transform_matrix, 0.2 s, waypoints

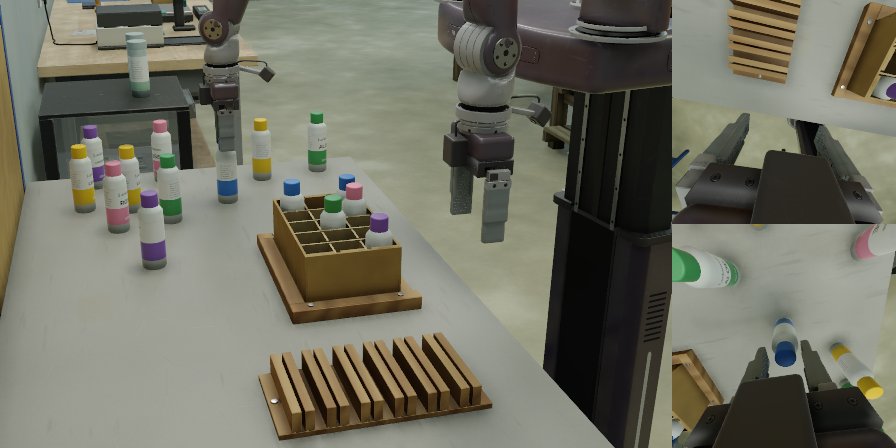R 432 -472 126, 0 0 -100, -16 -99 0, 47. L 303 236 196, 1 0 -100, -15 -99 0, 94. Base. Camera 906 1162 625, -37 -85 -37, -92 40 0
right matrix: 0.987 -0.164 -0.004 0.432 -0.164 -0.987 -0.004 -0.472 -0.003 0.004 -1.000 0.126; gripper: 0.047
left matrix: 0.988 -0.151 0.006 0.303 -0.151 -0.989 0.001 0.236 0.006 -0.002 -1.000 0.196; gripper: 0.094
base: 0.000 0.000 0.000

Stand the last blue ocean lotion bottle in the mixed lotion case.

right matrix: 0.987 -0.164 -0.002 0.432 -0.164 -0.986 -0.005 -0.472 -0.001 0.005 -1.000 0.125
left matrix: 0.989 -0.151 0.006 0.302 -0.151 -0.989 0.001 0.236 0.006 -0.002 -1.000 0.196
